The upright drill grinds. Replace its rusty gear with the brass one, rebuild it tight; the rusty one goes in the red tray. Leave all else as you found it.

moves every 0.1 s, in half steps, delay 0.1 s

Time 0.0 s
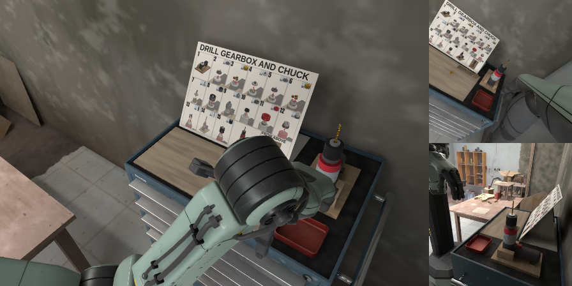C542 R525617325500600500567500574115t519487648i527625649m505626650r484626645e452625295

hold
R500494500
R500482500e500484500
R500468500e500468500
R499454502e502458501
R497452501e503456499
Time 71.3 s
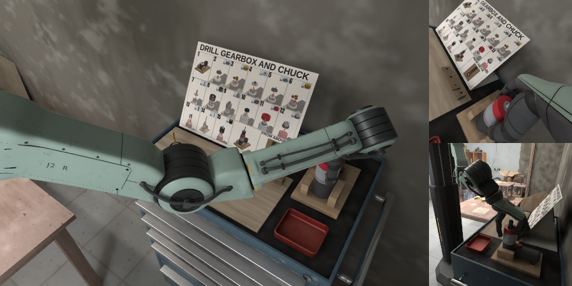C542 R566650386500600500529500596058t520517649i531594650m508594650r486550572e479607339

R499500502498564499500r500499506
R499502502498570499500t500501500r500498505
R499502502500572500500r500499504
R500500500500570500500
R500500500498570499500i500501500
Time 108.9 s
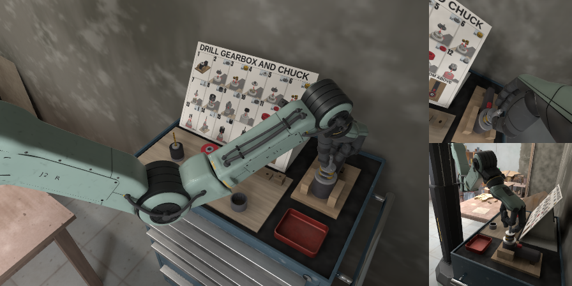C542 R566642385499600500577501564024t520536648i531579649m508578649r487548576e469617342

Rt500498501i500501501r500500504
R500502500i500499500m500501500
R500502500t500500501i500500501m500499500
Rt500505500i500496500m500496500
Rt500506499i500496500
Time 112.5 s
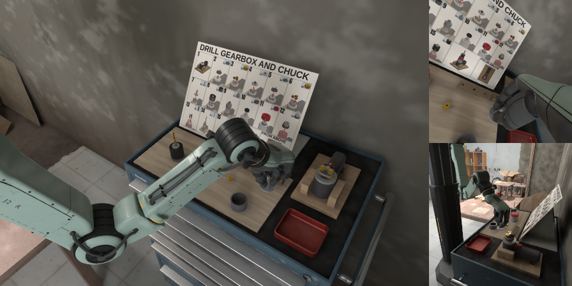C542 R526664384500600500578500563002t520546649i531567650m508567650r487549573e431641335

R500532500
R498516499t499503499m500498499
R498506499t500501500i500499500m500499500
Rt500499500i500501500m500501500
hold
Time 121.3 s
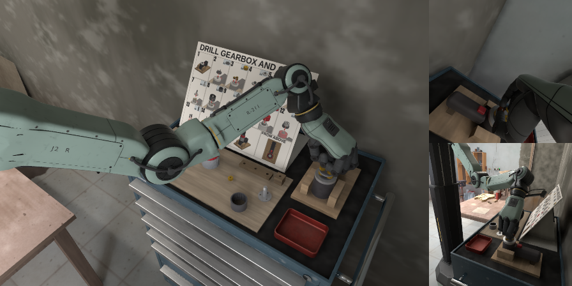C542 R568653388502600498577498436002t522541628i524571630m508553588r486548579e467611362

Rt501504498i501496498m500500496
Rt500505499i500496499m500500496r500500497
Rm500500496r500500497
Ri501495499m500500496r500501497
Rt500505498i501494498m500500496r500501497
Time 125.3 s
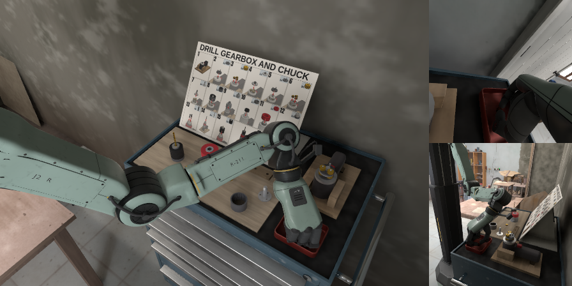C542 R545677354500600498524498403000t522543629i524569631m508554579r486550570e455627349

Rt500498500i500502500
Rt500498500
Rt500496500i499504500
Ri499504499m500499504r500499503
Rm500499506r500499506
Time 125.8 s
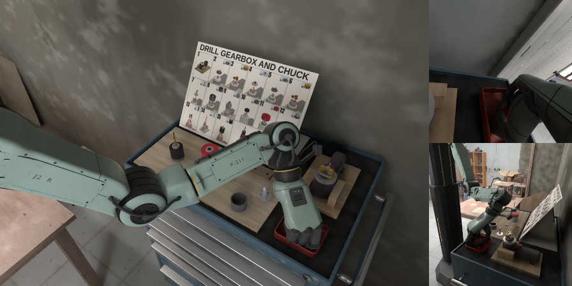C542 R545678354500600498524498403006t522538628i524574631m508553580r486550571e455627349

Ri500502500m500500507r500499506
Rm500500506r500499506
Rm500499504
Rm500500502
Rm500500502
hold
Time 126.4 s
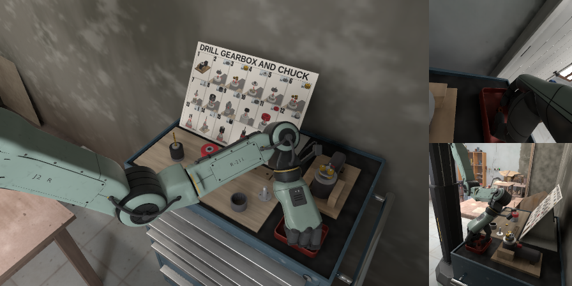C542 R545678354500600498524498403008t522537628i524576631m508552589r486548579e455627349

R500492500
R500482500
R495466504
R488450512
R479448523500490500500
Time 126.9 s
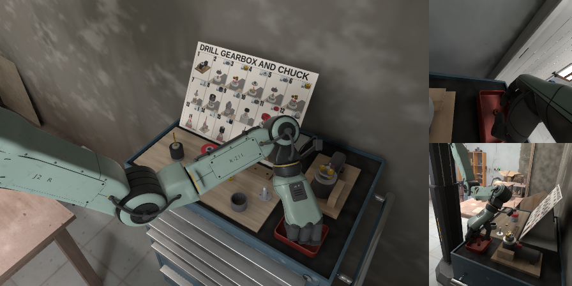C542 R544670355501600498524498403008t522537628i524576631m508552590r486548579e455627349

R469464535500476500500
R459482545500468500500
R451494554498464499500
R446500559499464502500
R445504560499464502500
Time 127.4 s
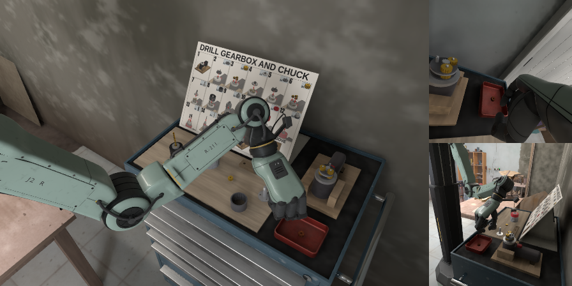C542 R532665368502600498551497414008t522537628i524576631m508552590r486548579e442634350

R448502560500464500500
R448502560502464501500
R446502559502464501500
R446502559500464500500
R447500561500464500500
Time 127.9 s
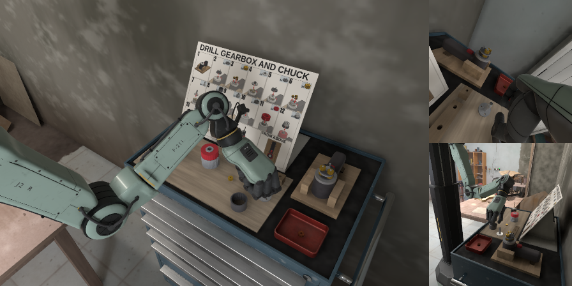C542 R518665384503600498578496437008t522537628i524576631m508552590r486548579e429639349

R448500560502464501500
R449504558501464503500
R451506554502466501500
R461514545502468501500
R475524529502472501500
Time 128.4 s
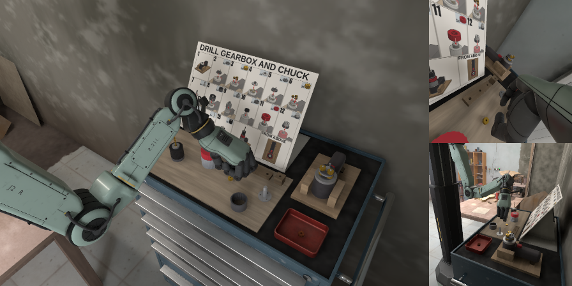C542 R504667400503600499594497466008t522537628i524576631m508552590r486548579e420642347

R487526513502480501500
R495522504502488501500
R500514500500494500500
R501506498500496500500
R500502500
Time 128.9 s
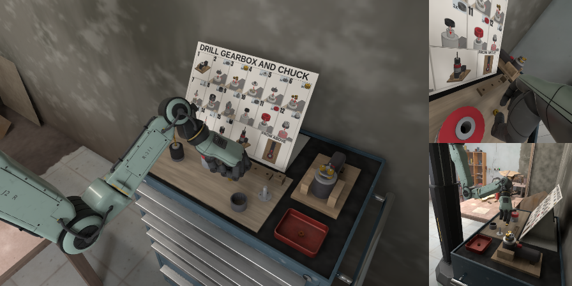C542 R503672401503600499597497477008t522537628i524576631m508552590r486548579e417644344

hold
hold
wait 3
R504508498
R508518495
R505522496
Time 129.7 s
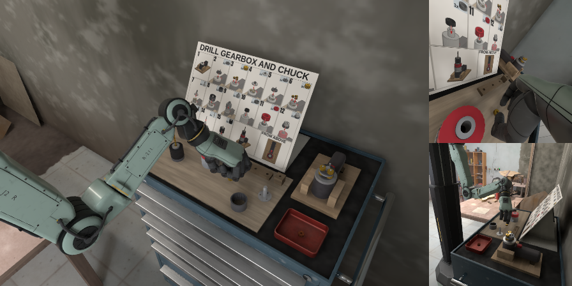C542 R503673401503600499597497477008t522537628i524576631m508552590r486548579e417644343

R501522498t500501500i500498500
R500516500t500499500i500499500
R500508500t500502500i500497499m500500499
R500506500t500500501i500499500m499500500
R500506500m499500500
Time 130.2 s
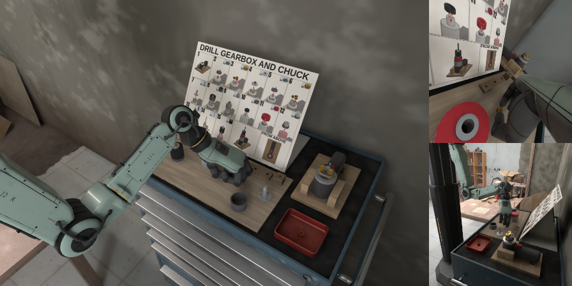C542 R504677401503600499597497477006t522538628i524574630m508552589r486548579e416644342

R500504500t500502499i500497499m500500499
R498504499t500501500i500499500m501500500
Rt500504500i500497500
R500502500t500504501i501496501m500500501
hold
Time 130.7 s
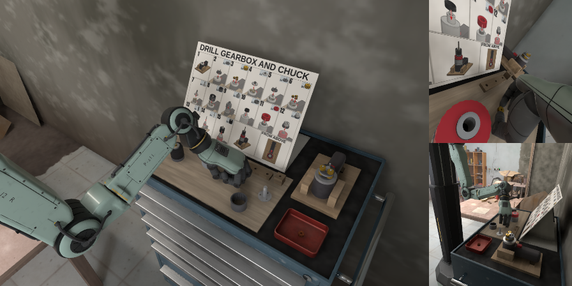C542 R503678401503600499597497477002t522540628i524571630m508552589r486548579e416644342

Rt500499500i500500501
Rt500502498i500498498m500500499r500500499
Rt501505497i501495497m500500496r500500496
Rt501507496i501494496
Ri501494497m500500496r500500496
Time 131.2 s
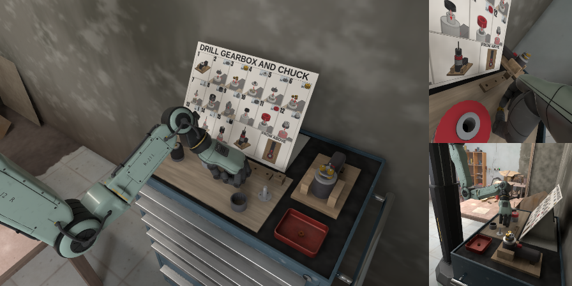C542 R504678401503600499597497477000t522542628i525569630m508552587r486548577e416644342

R500496500t501507498i501493498m500500496r500500497
R500488500t501507498m500500496r500500497
R500476500502502501500i501493497m500500496r500501497
R505470499501506503500t501508497i501492496m500500496r500501497
R524462496501508503500
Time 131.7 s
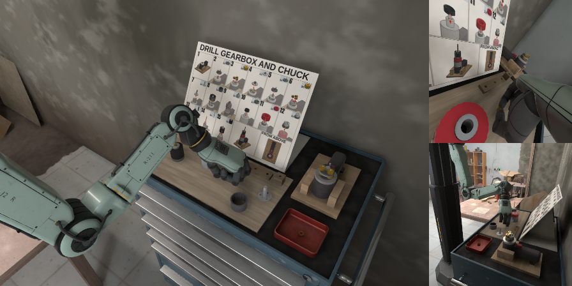C542 R504675401502600500597498476000t523542628i525569631m508552581r486549572e417643343

R545456492501512503500m500500497r500501497
R569458486501516503500
R586458482500516500500m500501498r500501498
R591458480498516499500
R591458480498518499500m500501498r500502499
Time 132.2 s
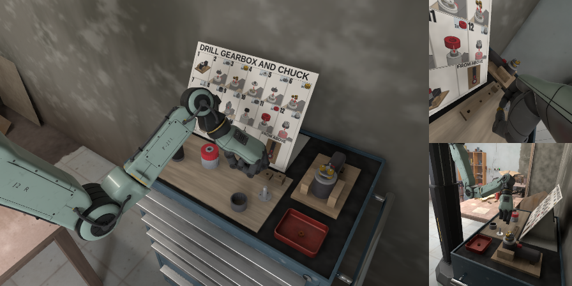C542 R520663397500600500593500464000t522542628i524569631m508553577r486550568e432637352

R591458480499518497500
R591458480499516497500
R591458480499516497500
R591458480499518497500
R590458482499518497500
